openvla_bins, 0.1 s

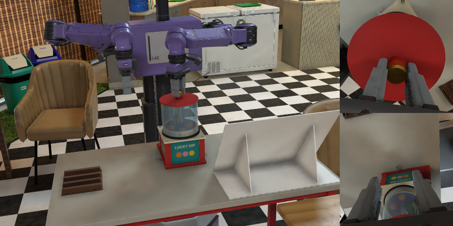R -166 -93 1507, 5 93 35, -18 -34 92, 48. L 36 -82 1540, 6 93 36, -59 32 -74, 29. Base. Camera 770, -5 -93 -36

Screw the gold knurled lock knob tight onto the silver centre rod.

128 128 128 128 128 128 131 128 128 128 129 147 136 0 128 128 128
